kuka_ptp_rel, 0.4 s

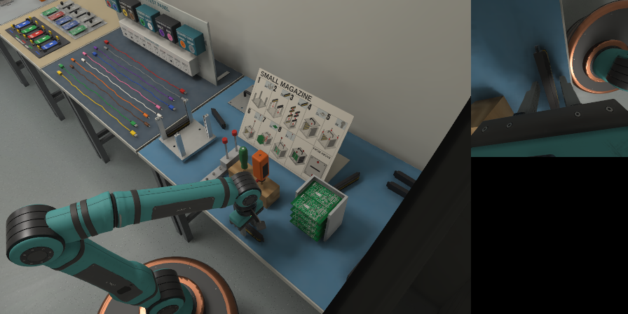R joints 29 -22 132 0 70 -112, 370 -172 22, 0 0 -100, -99 12 0, 39. Base. Camera -100 -608 1142, 47 45 -76, 62 -78 -8

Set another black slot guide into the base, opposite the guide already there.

PTP_REL {A1 0.03, A2 0.05, A3 -0.12, A4 -0.03, A5 0.15, A6 -0.26}
GRIP(0.1)
